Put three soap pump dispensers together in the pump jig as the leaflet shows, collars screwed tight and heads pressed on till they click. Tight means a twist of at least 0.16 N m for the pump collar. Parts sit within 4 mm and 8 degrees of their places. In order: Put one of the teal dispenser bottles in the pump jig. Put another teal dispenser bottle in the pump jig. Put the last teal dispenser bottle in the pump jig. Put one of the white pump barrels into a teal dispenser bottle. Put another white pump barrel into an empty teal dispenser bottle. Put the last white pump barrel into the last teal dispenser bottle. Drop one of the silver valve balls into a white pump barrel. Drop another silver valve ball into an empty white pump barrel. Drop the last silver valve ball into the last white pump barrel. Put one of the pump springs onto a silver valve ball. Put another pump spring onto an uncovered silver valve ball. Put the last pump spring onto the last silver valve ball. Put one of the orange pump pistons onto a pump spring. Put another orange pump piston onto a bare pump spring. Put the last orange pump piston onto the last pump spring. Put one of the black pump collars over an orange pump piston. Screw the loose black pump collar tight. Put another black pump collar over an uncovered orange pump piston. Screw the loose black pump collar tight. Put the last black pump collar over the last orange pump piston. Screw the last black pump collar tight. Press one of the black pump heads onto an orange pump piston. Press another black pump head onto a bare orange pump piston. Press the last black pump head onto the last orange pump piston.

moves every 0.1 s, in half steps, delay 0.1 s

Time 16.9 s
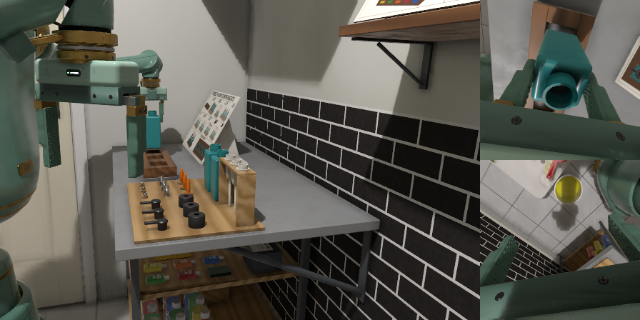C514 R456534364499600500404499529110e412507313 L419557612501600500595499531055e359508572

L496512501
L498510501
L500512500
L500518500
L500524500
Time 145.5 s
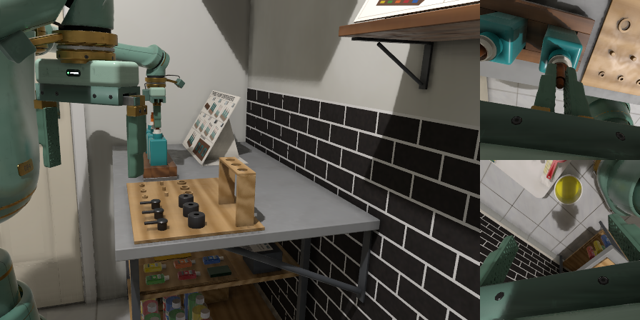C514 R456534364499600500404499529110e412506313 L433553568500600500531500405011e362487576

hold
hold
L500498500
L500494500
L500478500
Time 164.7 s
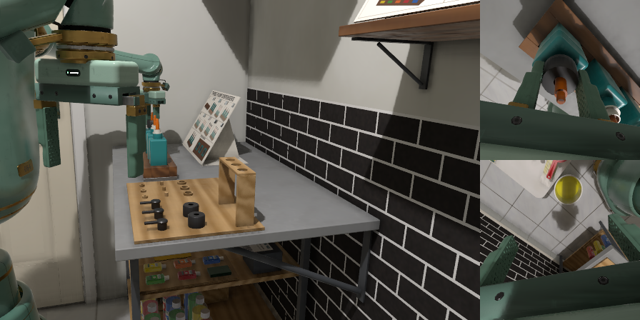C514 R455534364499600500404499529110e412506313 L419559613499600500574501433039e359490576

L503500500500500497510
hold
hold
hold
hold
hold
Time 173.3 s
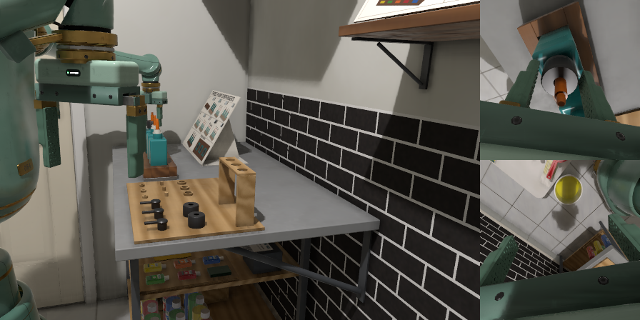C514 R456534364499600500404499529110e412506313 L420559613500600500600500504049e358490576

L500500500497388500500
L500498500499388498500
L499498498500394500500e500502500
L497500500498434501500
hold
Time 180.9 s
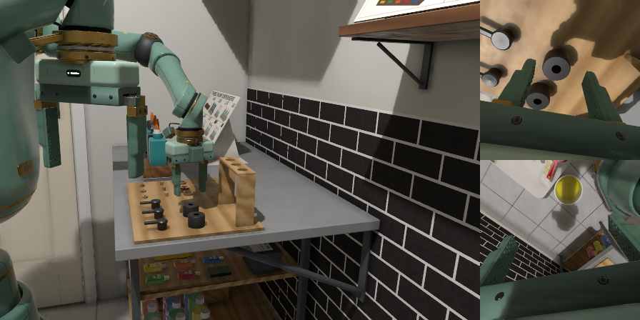C514 R456534364499600500404499529110e412506313 L472582477500600500584500555058e437493531

L502508493
hold
hold
L498528501
L500554503e502528485
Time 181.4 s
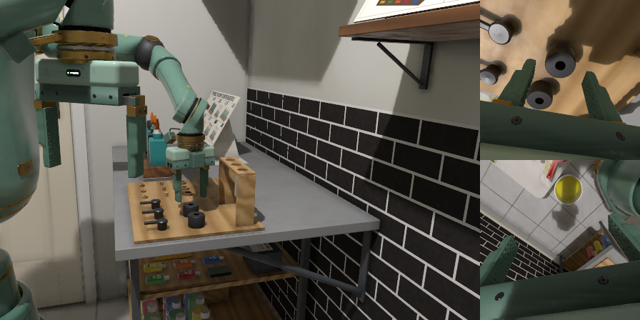C514 R456534364499600500404499529110e412506313 L472585476500600500584500555058e437495530

L498548501e502524485
L500522500e501514492
Le500506497
L500500500
hold
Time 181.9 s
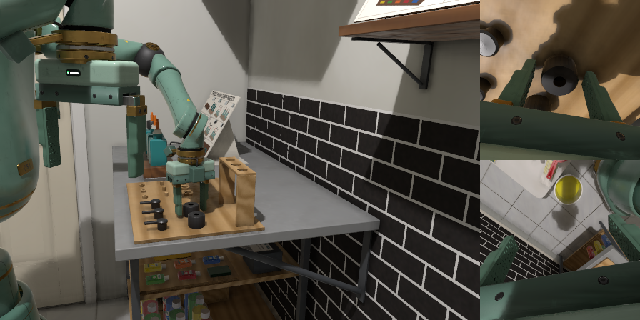C514 R456534364499600500404499529110e412506313 L472592476500600500584500555058e437499528

L500500500500500500460
L500500500500500500460
L497498500500500500460
L497498500500500500490
L500500500502500499490
L500500500502500499490
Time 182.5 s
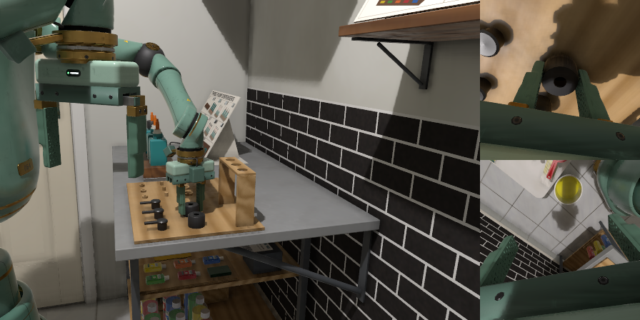C514 R456534364499600500404499529110e412506313 L472592476500600500584500555038e437499527

L500498500500500500500
hold
hold
hold
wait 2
L498478501
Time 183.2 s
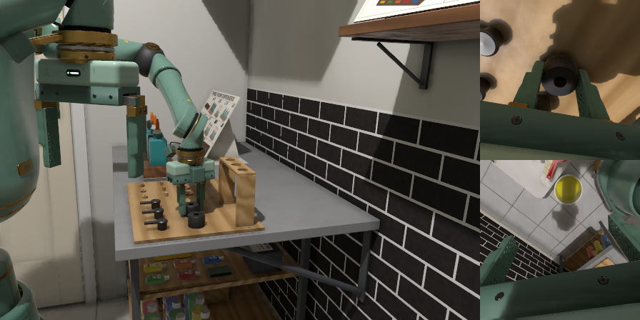C514 R456534364499600500404499529110e412506313 L472592476500600500584500555038e437499527

L497454505500496500500
L490430522500478500500
L480418544498458501500
L470428572500444503500
L463444591500434503500
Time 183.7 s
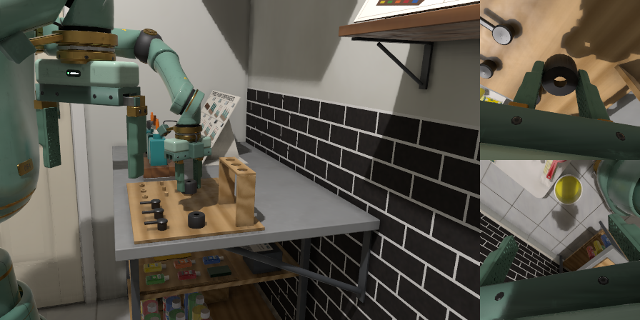C514 R456534364499600500404499529110e412506313 L468575485501600500566500575039e433486539

L459454599500428503500
L459456599500424503500
L458456598500420503500
L458454598498416501500
L459454599500412503500e408490567
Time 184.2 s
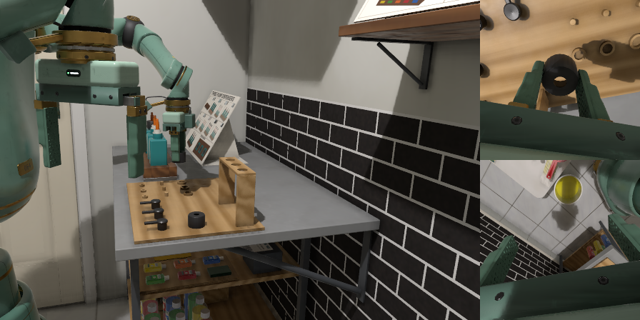C514 R456534364499600500404499529110e412506313 L458563511501600499501501600039e413477560

L458454601500410503500e404504560
L458456601500410503500e397512553
L459456599501408502500
L459454602501408502500
L458456601500410503500
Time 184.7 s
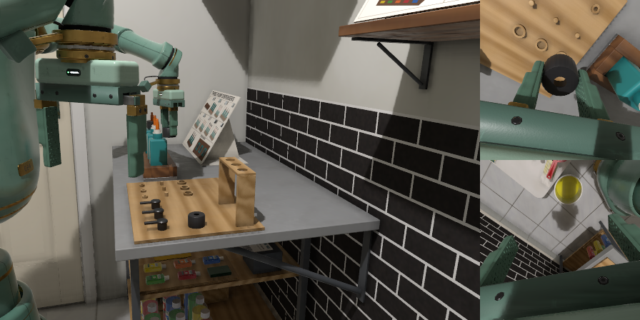C514 R455534364499600500404499529110e412507313 L447550538501600500426501567039e386480574

L459458602498410501500
L460464604501412502500
L459470605501418502500
L457476606500422503500
L454484609500426503500
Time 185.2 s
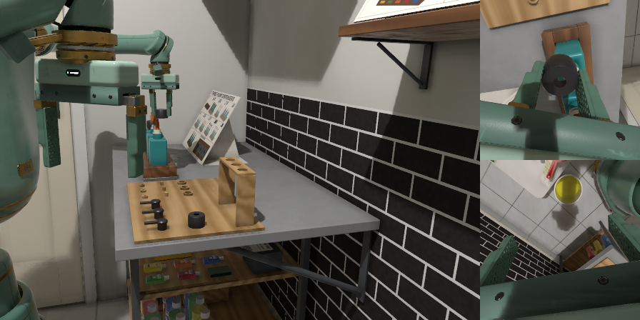C514 R456534364499600500404499529110e412507313 L435541568500600499401500489039e364488576

L454492609501430502500
L454496609501438502500e464522495
L456500605501446502500e472518495
L466502586501468502500e483514496
L476500561503488500500
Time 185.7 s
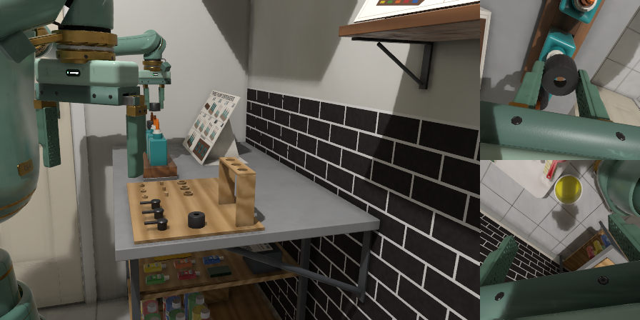C514 R456534364499600500404499529110e412506313 L425540593500600499415500448038e355493575

L486500533
hold
hold
hold
L508510485
L516524473
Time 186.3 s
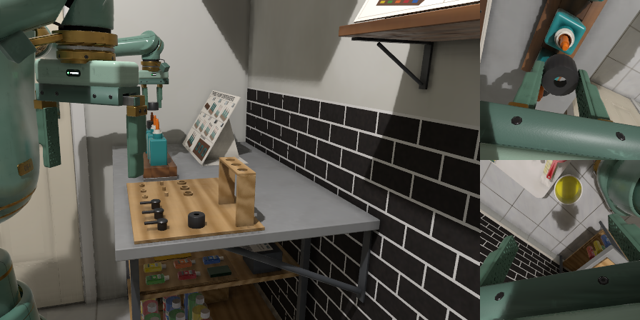C514 R456534364499600500404499529110e412506313 L425541595500600500415500447038e355493575

L514536477
L508544488
L502544496
L499542498
L500536500
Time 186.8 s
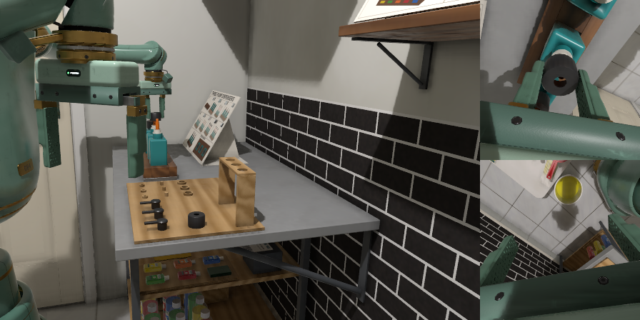C514 R456534364499600500404499529110e412506313 L427551591500600500415500447038e356493575

L500530500
L498522501
L498512501500508500500
L498510501500544500500
L498510501500586500500
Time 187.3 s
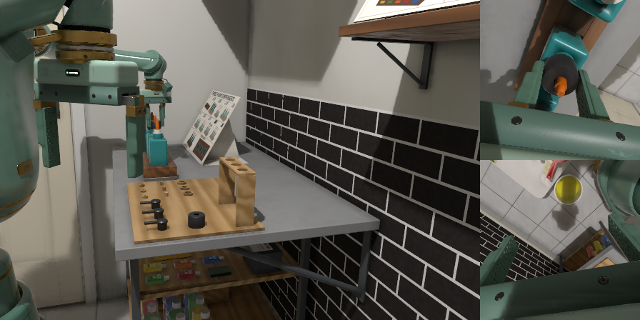C514 R455534364499600500404499529110e412506313 L427556591500600500412500453038e357492575

L498510501502606499500
L500512503502610499500
L498512504502610499500
L498512504500610500500
L500512503500612500500
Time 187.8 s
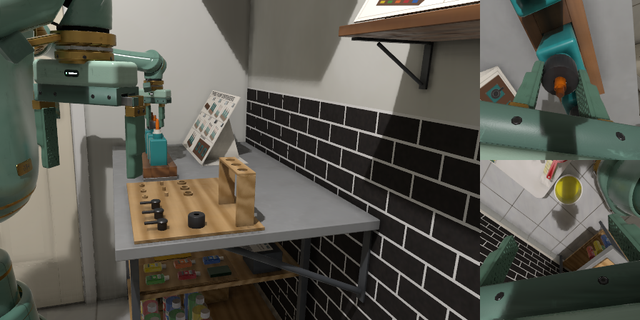C514 R455534363499600500404499529110e412506313 L427556591500600500416500554039e357492575

L500512503502612499500
L500512503502610499500
L500512503500610500500
L501500502503608500500
L500502500503610500500e499506498
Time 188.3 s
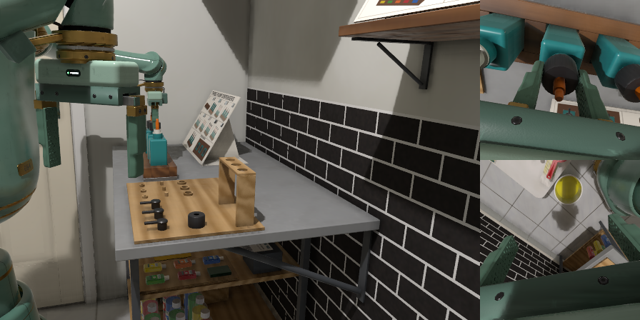C514 R456534364499600500404499529110e412506313 L427558591500600499493501600039e357491575

L501500502503610500500
L500500503503610500500
L500500503504608499500
L500502503504610499500
L500502503504610499500
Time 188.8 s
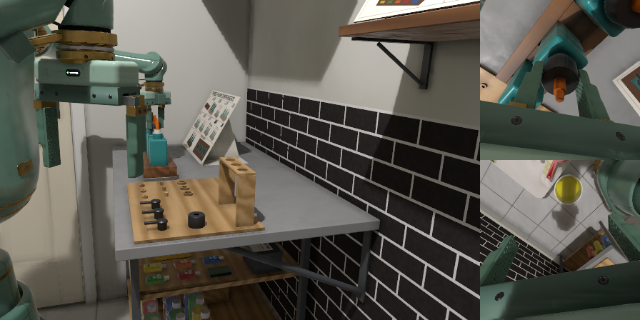C514 R455534364499600500404499529110e412506313 L427558591499600499587501550038e357491575

L501500504505610496500
L501500504505608496500
L503500503505608496500
L503500503505610496500
L503500503505610496500
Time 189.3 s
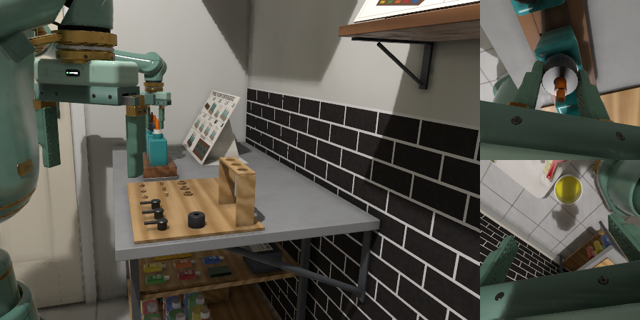C514 R455534364499600500404499529110e412506313 L426558591499600499592501461039e357491575

L503500503503608497500e495512497
L503500503503610497500
L503500503503610497500
L501502502503602497500
L501500502503564497500
